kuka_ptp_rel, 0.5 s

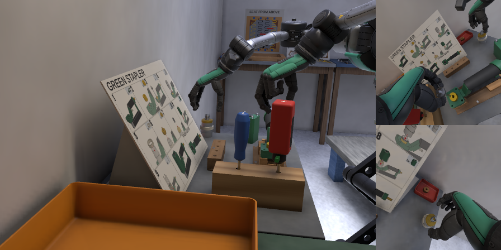R joints 103 60 -100 105 -125 72 -105, 579 -278 902, -1 0 -100, 92 -38 -1, 63, tips 15 7 125, 21 86 125, 4 86 125, -13 86 122, -28 89 109. L joints -42 140 59 124 74 -55 74, 471 50 978, 1 0 -100, -96 29 -1, 23, tips 15 -24 124, 24 -60 126, 6 -62 125, -11 -43 56, -22 -42 51. Torso joints 213. Base. Camera 805 917 1186, -13 -95 -27, -99 13 2

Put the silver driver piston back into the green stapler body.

R: PTP_REL {A1 -0.41, A2 -0.24, A3 -0.16, A4 -0.30, A5 -0.39, A6 -0.25, A7 0.46}
R: GRIP(63.2)
L: PTP_REL {A1 -0.09, A2 0.13, A3 0.01, A4 -0.19, A5 0.05, A6 0.04, A7 -0.07}
L: GRIP(7.7)
